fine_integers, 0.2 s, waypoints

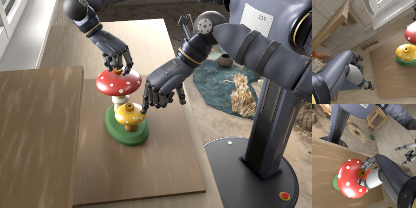R 539 -145 218, 1 2 -100, -66 75 1, 34, tips 15 22 125, 23 71 125, 7 71 126, -10 40 66, -22 39 59. L 542 140 274, 0 0 -100, -98 18 0, 62, tips 15 7 124, 15 -97 126, 6 -43 74, -10 -40 66, -22 -39 60. Base. Camera 859 674 793, -38 -67 -64, -87 50 -1
53940,-14477,21789,-11082,29193,203,3449,1503,2187,12480,2327,7124,12532,678,7146,12559,-984,4038,6575,-2158,3866,5929,54165,13961,27421,20159,-24073,-45,6179,1469,664,12441,1454,-9682,12626,641,-4348,7426,-994,-4021,6579,-2169,-3883,5963,0,0,0

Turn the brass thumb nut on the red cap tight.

53937,-14469,21821,-16234,26709,-17,2984,1503,2587,12480,2327,6924,12532,678,6846,12559,-990,4037,6589,-2066,3863,5770,54117,13964,27496,20134,-24051,79,6205,1424,687,12442,1372,-9999,12495,569,-4333,7378,-999,-4021,6579,-2128,-3908,5906,-9,1,-8
